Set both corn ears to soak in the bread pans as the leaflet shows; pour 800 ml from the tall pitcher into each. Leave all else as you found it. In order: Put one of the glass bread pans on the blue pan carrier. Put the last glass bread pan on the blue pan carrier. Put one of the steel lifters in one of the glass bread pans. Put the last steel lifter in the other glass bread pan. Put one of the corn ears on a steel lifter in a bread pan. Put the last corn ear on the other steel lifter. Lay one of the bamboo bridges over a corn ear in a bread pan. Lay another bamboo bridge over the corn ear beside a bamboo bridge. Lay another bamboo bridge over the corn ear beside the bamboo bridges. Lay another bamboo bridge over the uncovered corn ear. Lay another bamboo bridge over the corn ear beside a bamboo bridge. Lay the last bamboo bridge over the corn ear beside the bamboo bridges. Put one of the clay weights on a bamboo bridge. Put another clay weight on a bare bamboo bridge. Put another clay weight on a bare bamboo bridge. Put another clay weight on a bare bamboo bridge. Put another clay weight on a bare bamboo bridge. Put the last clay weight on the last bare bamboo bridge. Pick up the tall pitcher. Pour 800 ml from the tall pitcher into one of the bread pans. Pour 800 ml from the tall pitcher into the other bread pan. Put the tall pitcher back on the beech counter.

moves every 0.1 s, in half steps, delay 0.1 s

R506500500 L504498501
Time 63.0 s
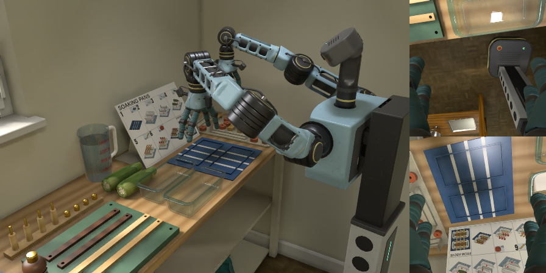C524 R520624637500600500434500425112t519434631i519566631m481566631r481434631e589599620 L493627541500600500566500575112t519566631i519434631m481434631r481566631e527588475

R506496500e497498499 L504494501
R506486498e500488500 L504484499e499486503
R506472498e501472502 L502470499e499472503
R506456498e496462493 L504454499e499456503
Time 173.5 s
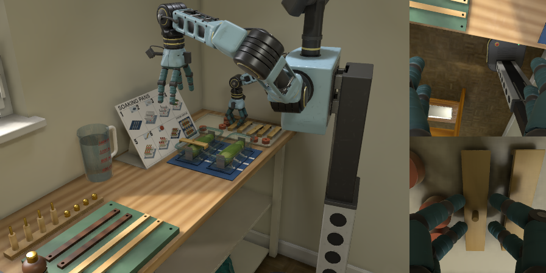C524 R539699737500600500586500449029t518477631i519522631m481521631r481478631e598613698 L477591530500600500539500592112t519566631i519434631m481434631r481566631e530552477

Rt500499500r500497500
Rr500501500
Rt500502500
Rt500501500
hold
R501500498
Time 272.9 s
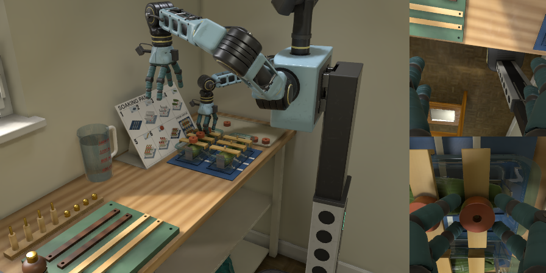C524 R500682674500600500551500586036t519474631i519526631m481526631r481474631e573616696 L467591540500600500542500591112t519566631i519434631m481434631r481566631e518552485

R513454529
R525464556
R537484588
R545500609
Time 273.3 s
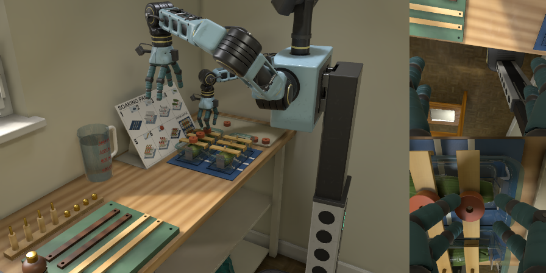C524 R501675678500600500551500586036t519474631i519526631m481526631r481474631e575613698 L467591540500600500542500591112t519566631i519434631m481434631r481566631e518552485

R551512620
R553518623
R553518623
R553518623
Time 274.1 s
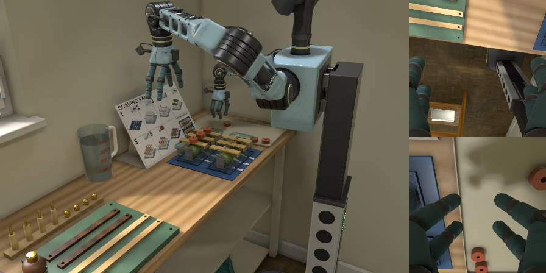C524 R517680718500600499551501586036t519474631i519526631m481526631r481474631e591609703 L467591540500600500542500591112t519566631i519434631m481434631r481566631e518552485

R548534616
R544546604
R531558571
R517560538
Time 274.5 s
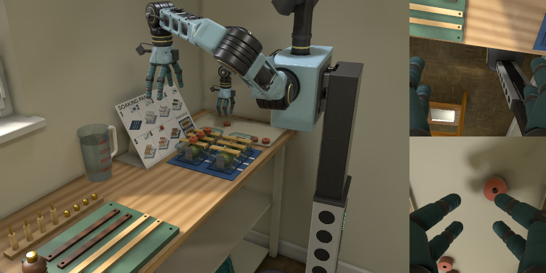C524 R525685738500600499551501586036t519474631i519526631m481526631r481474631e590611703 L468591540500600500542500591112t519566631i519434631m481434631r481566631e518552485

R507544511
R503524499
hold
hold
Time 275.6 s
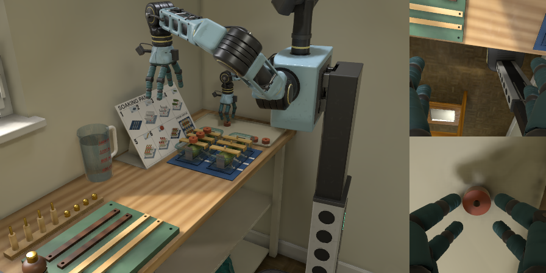C524 R527694743500600500551500586036t519474631i519526631m481526631r481474631e587614701 L467591540500600500542500591112t519566631i519434631m481434631r481566631e518552485

hold
R501514498
R498530499503500499500
R498542499
R500542500
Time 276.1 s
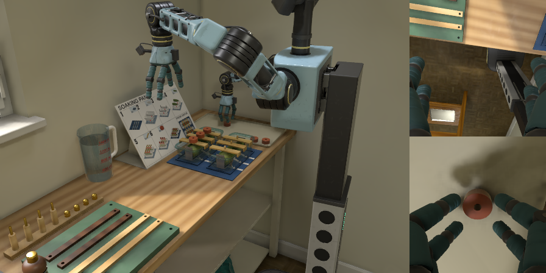C524 R527697743500600500551500586036t519474631i519526631m481526631r481474631e586615700 L468591540500600500542500591112t519566631i519434631m481434631r481566631e518552485

R503530499
hold
R504504498
Rt500505501i500494500m500494500r500506500
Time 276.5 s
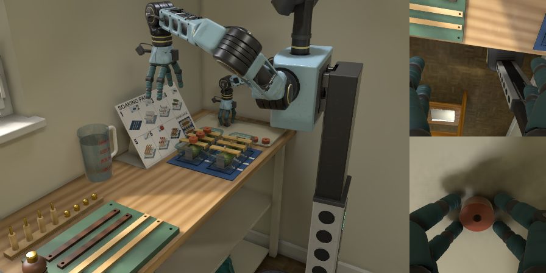C524 R527702743500600501551499586036t519474631i519526631m481526631r481474631e583618699 L467591540500600500542500591112t519566631i519434631m481434631r481566631e518552485

Rt500503500i500496499m500496499r500504499
Rt500511497i500482494m500482494r500518494
Rt500505500i500495500m500495500r500505500
Ri500501501m500501501r500499501
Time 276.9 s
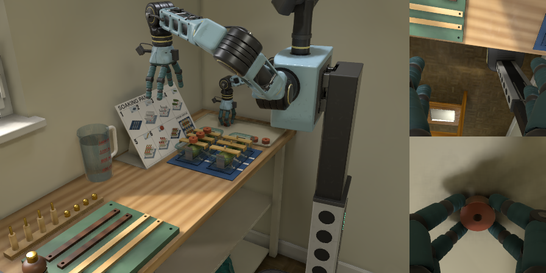C524 R527702743500600501551499586021t519481630i519518629m481518629r481482630e583618699 L467591540500600500542500591112t519566631i519434631m481434631r481566631e518552485

Rt499506498i500489497m500489497r500512496
Rt499517493i500473487m500472487r500528487
Rt500518492i500470485m500470485r500530485
Rt500514493i500476487m500477488r500525487
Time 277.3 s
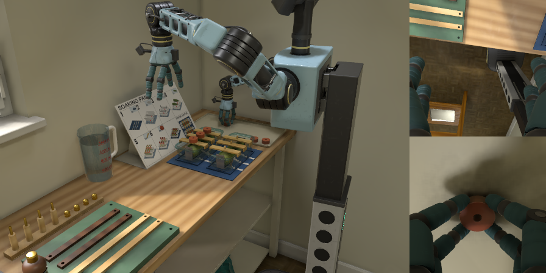C524 R527702743500600501551499586015t519484629i519516629m481514630r481484630e583618699 L467591540500600500542500591112t519566631i519434631m481434631r481566631e518552485

Rt500513494i500476488r500525487
Rr500526487
Rt499512495
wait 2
R501474498
R501446498
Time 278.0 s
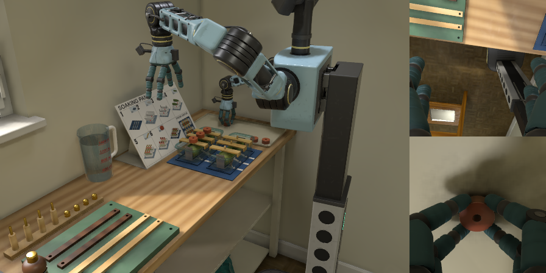C524 R527702743500600501551499586013t519486629i519515629m481514629r481484630e583618699 L467591540500600500542500591112t519566631i519434631m481434631r481566631e518552485

R500412496
R501392487t499513494i500475487m500476487r500528485
R500390461t499515493i500471484m500473484r500531482
R497404429t499518491i500468481m500469481r500534479e550454517
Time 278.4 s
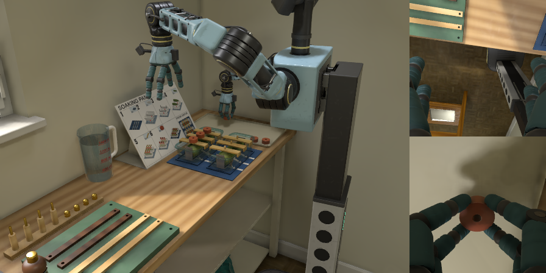C524 R527690742500600501551499586013t519486629i519515629m481514629r481484630e589612702 L467591540500600500542500591112t519566631i519434631m481434631r481566631e518552485

R494430399t499519490i500467479m500468479r500536477
R493456380
R491476368t499518491r500535478
R490488365496500500500
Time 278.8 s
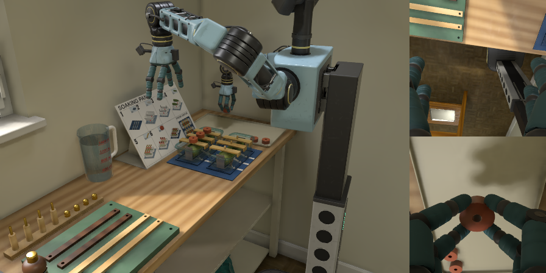C524 R526677729500600502551498586012t519486628i519515629m481514629r481484629e597606704 L468591540500600500542500591112t519566631i519434631m481434631r481566631e518552485

R490494365
R491498363
R491498363
R491498363
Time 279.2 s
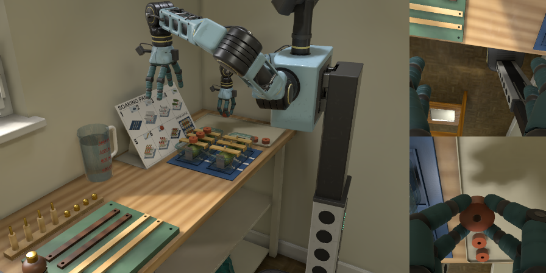C524 R524675707500600501551499586012t519486628i519515629m481513629r481484630e599606704 L467591540500600500542500591112t519566631i519434631m481434631r481566631e518552485

R491498363
R491498363
R490498365t499513494i500473485m500475486r500529484
R490496365t499513495
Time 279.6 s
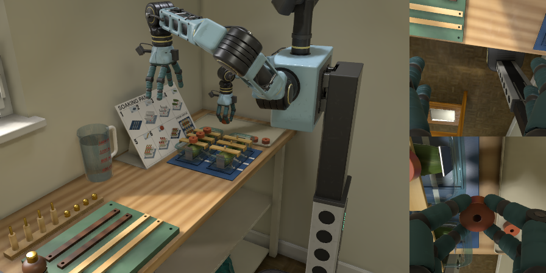C524 R522675684500600501551499586012t519486628i519515629m481513629r481484630e595609704 L467591540500600500542500591112t519566631i519434631m481434631r481566631e518552485

R491496368t499510496i501477488m501479489r501526486e436522484
R492496366
R491498368t499512495i501475487m501477488r501528485
R492496366t499514494i501473485m501475486r501530483
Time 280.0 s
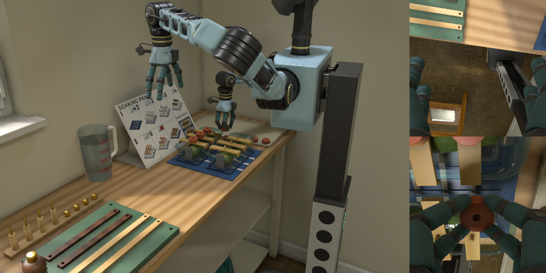C524 R520675662500600501551499586013t519485629i519515629m481514629r481484630e585613701 L467591540500600500542500591112t519566631i519434631m481434631r481566631e518552485

R493496369m501475486
R494496371497498501500m501475486r501530483
R494498390
R495498414
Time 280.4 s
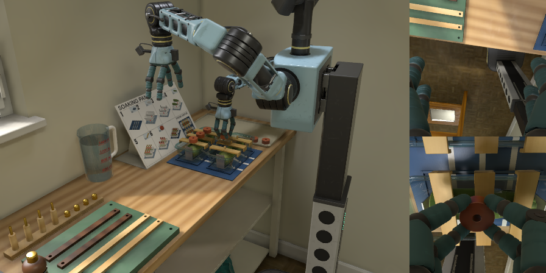C524 R518675639500600500551500586013t519486629i519515629m481514629r481484630e571618694 L467591540500600500542500591112t519566631i519434631m481434631r481566631e518552485

R498498448
R501498475
hold
hold
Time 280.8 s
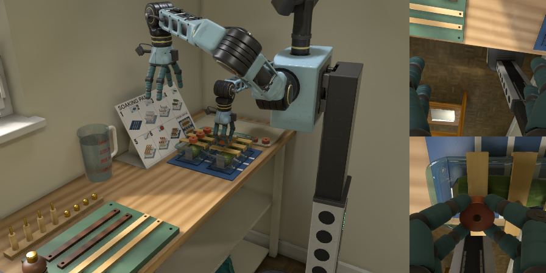C524 R517674628500600500550500586013t519486629i519515629m481514629r481484630e564621689 L467591540500600500542500591112t519566631i519434631m481434631r481566631e518552485

hold
hold
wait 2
R503500502
hold
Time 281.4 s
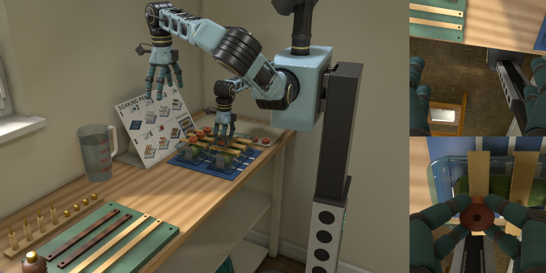C524 R517674628500600499550500586013t519486629i519515629m481514629r481484630e564621689 L467591540500600500542500591112t519566631i519434631m481434631r481566631e518552485

hold
R503500502
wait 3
R504508500502500501500
R507518500
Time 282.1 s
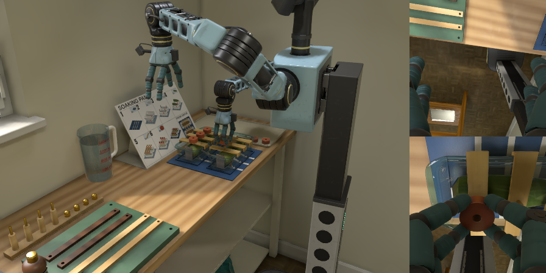C524 R517675628500600499550500586013t519486629i519515629m481514629r481484630e564621689 L467591540500600500542500591112t519566631i519434631m481434631r481566631e518552485

R507524500
R507524500i501474485m501475486r501530482
R504524500
R503522502
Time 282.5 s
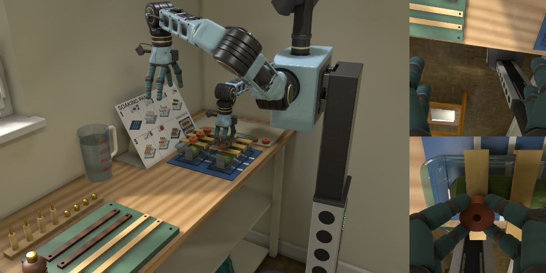C524 R518678628500600500550500586013t519486629i519515629m481514629r481484630e565622689 L467591540500600500542500591112t519566631i519434631m481434631r481566631e518552485

R502516501
Rt499513495i501473486m501475486r501530482
Ri501473486m501475486r501530482
Ri501474486m501475486r501530482
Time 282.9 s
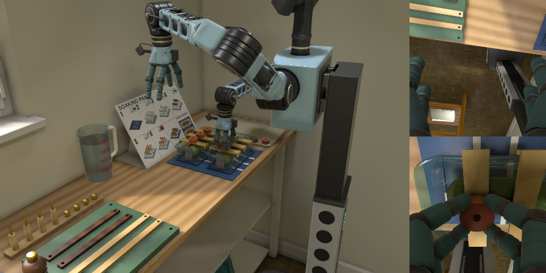C524 R518681628500600500550500586013t519486629i519515629m481514629r481484629e565623688 L467591540500600500542500591112t519566631i519434631m481434631r481566631e518552485

Ri501473485m501475486r501530482
Ri501473485m501475486r501530482
Rt499507498i501486494m501487494r501517493
Rt500500499i500501500m500501500r500501500
Rt500498500i500502500m500502500r500498500
Rt500496500i500504500m500503500r500496500
Rt500493501i500506500m500507500r500493500
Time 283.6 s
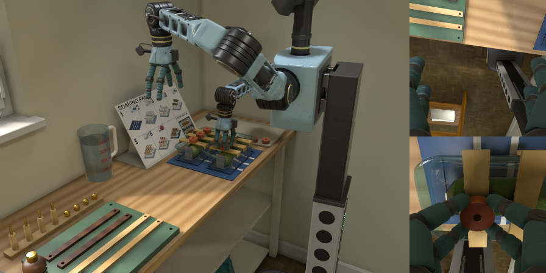C524 R518681628500600500550500586018t519483629i519517630m481517630r481482630e565623688 L467591540500600500542500591112t519566631i519434631m481434631r481566631e518552485

Rt499491502i500508501m500509501r500492501
Rr500495501
Ri500504501
R504488500
